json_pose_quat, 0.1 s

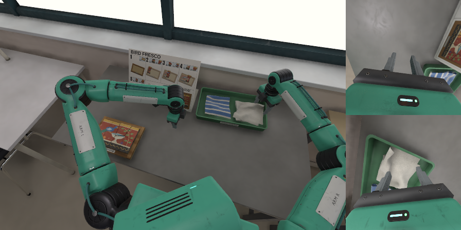R 736 -238 93, -1 0 -100, -80 -60 1, 70. L 501 166 112, 1 0 -100, 100 -5 1, 40. Base. Camera 95 17 838, 51 21 -84, 31 -95 -4
{"right": {"position": [0.736, -0.238, 0.093], "rotation": [0.003, 0.895, -0.445, -0.002], "gripper": 0.070}, "left": {"position": [0.501, 0.166, 0.112], "rotation": [0.003, 0.726, 0.688, 0.004], "gripper": 0.040}, "base": [0.000, 0.000, 0.000]}

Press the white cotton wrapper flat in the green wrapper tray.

{"right": {"position": [0.738, -0.218, 0.084], "rotation": [0.003, 0.851, -0.525, -0.003]}}
